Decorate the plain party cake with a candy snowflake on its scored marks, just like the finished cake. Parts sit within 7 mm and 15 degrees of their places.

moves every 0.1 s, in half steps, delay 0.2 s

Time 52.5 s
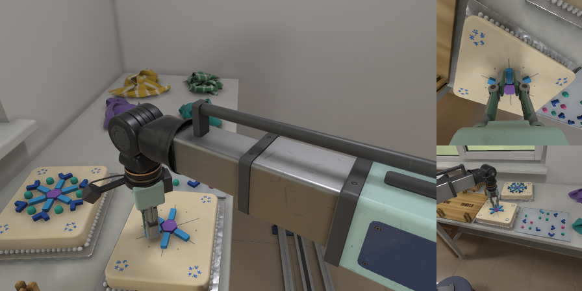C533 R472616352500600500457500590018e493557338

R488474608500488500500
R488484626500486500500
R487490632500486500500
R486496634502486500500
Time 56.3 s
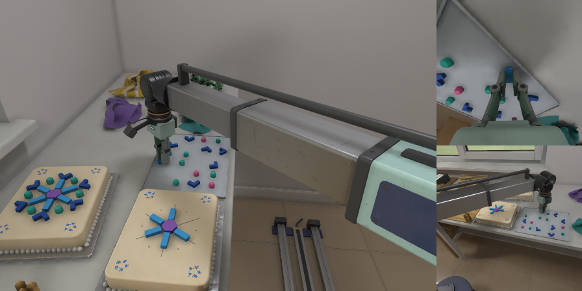C533 R465628431500600500431500573013e481569411

R512434464500508500500
R521432437500510500500
R531442410500512500500
R539452394500514500500
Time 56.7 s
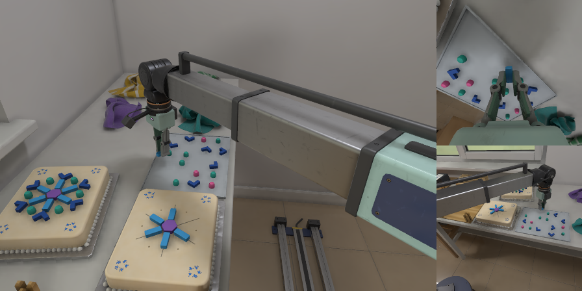C533 R466619428500600500433500575013e481561409

R543464382500514500500
R544472376498514500500
R543480374498516500500
R545486374500516500500
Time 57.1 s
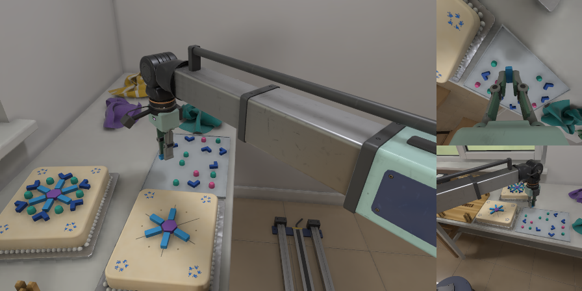C533 R472611411500600500439500579013e488554394

R543490372500516500500
R545494373500514500500
R545496373498514500500
R545500374498514500500
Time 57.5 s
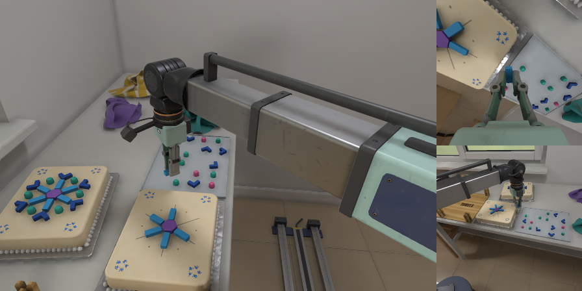C533 R478609390500600501446499584013e495551374

R543502382498514500500
R539506394500512500500
R530512416500510500500
R521518441
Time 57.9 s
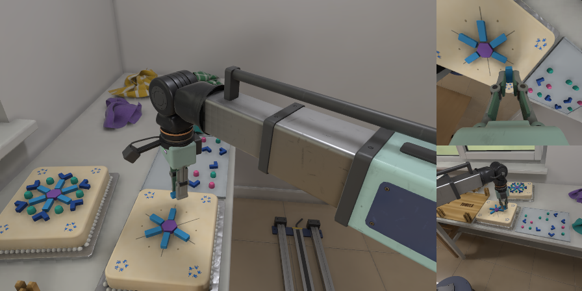C533 R485608370500600500453500588013e503551355

R511518466
R505514485
hold
hold
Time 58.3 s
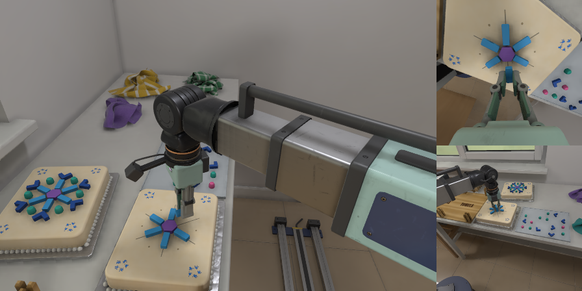C533 R489611361500600500456500590013e508553344

hold
hold
R500512500
R502524500
R502530500
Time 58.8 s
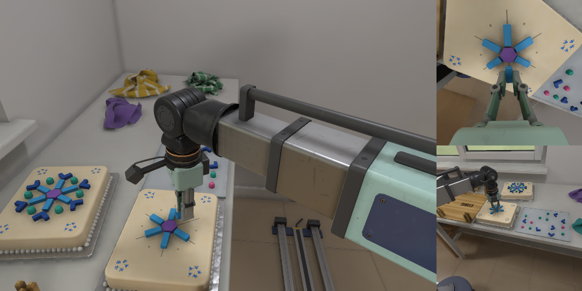C533 R489612360500600500456500590013e508554344

R502530500
R500522500
R500516500500500500505
hold
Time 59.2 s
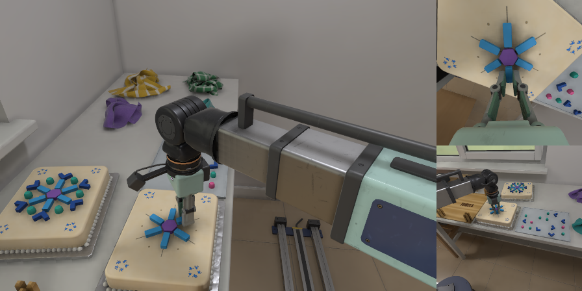C533 R489616360500600500456500590013e508557344

hold
hold
hold
R500496500
